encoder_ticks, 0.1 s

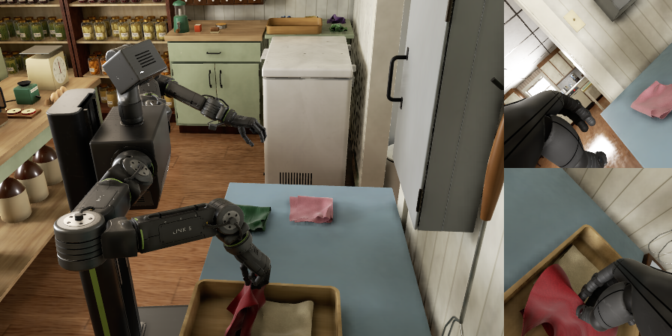R joints 49 103 -51 128 82 -65 38, 370 -397 895, -24 3 -97, 96 -11 -25, 0, tips 13 34 103, 19 47 105, 5 47 104, -9 36 47, -19 36 43. L joints 67 111 -83 141 29 -14 59, 406 318 927, 47 -16 -87, -82 28 -50, 34, tips 12 -16 104, 20 -62 106, 5 -63 105, -8 -34 55, -18 -33 50. Torso joints 616. Base. Camera 379 -1286 1675, 0 88 -47, 100 -2 -3
2601,3216,1471,3504,2979,1306,2483,0,13,34,103,19,47,105,5,47,104,-9,36,47,-19,36,43,2814,3317,1101,3655,2381,1891,2717,34,12,-16,104,20,-62,106,5,-63,105,-8,-34,55,-18,-33,50,616,0,0,2048

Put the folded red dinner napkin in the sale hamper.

2586,3159,1475,3458,2945,1292,2486,0,14,41,100,19,43,103,5,43,103,-9,36,47,-18,36,43,2814,3316,1101,3655,2381,1891,2717,34,12,-16,104,20,-63,105,5,-63,105,-8,-34,55,-17,-32,50,616,0,0,2048
